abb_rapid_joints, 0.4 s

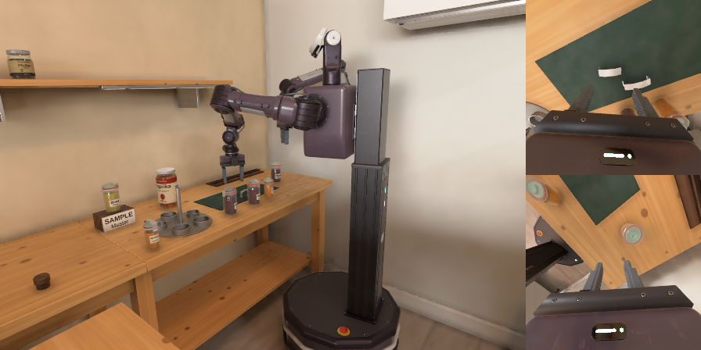R joints -27 131 35 127 -68 29 105, 391 -254 235, 0 -1 -100, 76 -65 0, 38. L joints 102 16 -116 86 -68 14 121, 509 63 91, -1 0 -100, -62 -78 0, 71. Torso joints 618. Base. Camera -374 1272 494, 50 -83 -25, -86 -50 -3
T_ROB_R: MoveAbsJ [-26.7,131.2,35.5,126.7,-68.1,28.7,105.3], vmax, fine, tool0;
T_ROB_R: g_MoveTo 38.0;
T_ROB_L: MoveAbsJ [102.4,16.0,-116.1,86.1,-68.4,13.6,121.3], vmax, fine, tool0;
T_ROB_L: g_MoveTo 71.1;
Set_torso [618.4];
Set_base [0.0,0.0,0.0];

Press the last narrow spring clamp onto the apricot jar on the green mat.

T_ROB_R: MoveAbsJ [-26.6,131.1,35.5,126.8,-68.1,28.7,105.3], vmax, fine, tool0;
T_ROB_L: MoveAbsJ [97.8,12.3,-115.9,76.9,-68.2,12.9,127.6], vmax, fine, tool0;
